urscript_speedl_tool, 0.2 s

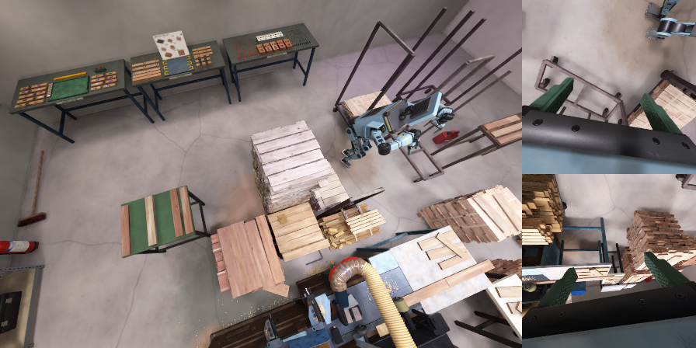R 1538 1543 903, 37 79 -49, 79 2 61, 110. L 1935 1643 1252, -1 100 0, -61 0 79, 110. Base. Camera 1889, 0 92 39, 100 0 0

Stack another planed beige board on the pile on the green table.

speedl(in_tool([0.000, 0.000, 0.000, 0.00, 0.00, 0.00]), a=5) # right
rq_move(1) # right
speedl(in_tool([0.000, 0.000, 0.000, 0.00, 0.00, 0.00]), a=5) # left
rq_move(0) # left
set_base([0.247, 0.160, -0.02])
